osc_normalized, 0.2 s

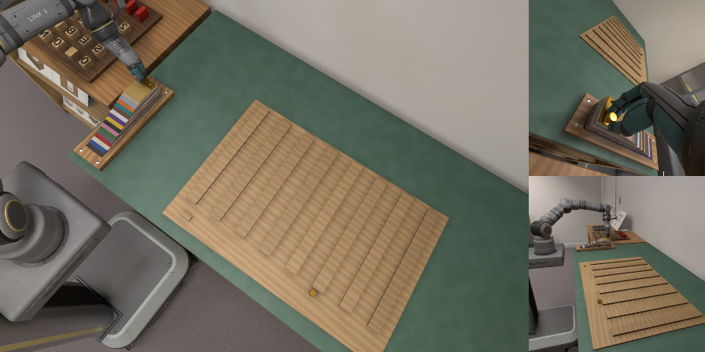R 527 75 946, 0 0 -100, -22 -98 0, 12, tips 4 26 104, 18 50 106, 4 51 106. Base. Camera 246 -505 1702, 30 17 -94, 58 -81 4

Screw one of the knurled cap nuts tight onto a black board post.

[-0.005, 0.007, 0.000, -0.009, 0.004, 0.545, 0.46, 0.018, -0.027, 0.000, 0.001, 0.043, -0.005, 0.000, 0.029, 0.000, 0.000, 0.000, 0.000]
